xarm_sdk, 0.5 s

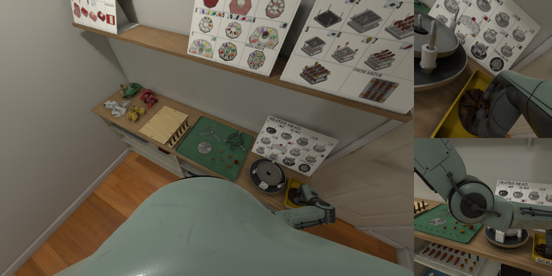R 232 -599 876, 0 0 -100, 81 -59 0, 15, tips 22 31 129, 23 79 130, 8 53 84, -13 50 75. Base. Camera 101 -7 1807, 56 -5 -83, -10 -100 0
arm.set_servo_cartesian([232.1, -599.3, 875.8, 179.8, -0.1, 54.0])
arm.set_gripper_position(114)
arm.move_thumb(22.2, 31.4, 128.8)
arm.move_index(23.2, 78.5, 130.4)
arm.move_middle(8.3, 53.4, 84.2)
arm.move_ring(-13.2, 50.3, 74.6)
base.move(0.0, 0.0, 0.0)

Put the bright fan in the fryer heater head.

arm.set_servo_cartesian([236.7, -592.6, 947.1, 179.8, 0.0, 53.9])
arm.set_gripper_position(96)
arm.move_thumb(22.2, 33.6, 128.8)
arm.move_index(22.9, 79.0, 130.2)
arm.move_middle(8.3, 52.6, 88.3)
arm.move_ring(-13.2, 48.3, 79.6)
base.move(0.2, 0.1, 0.0)
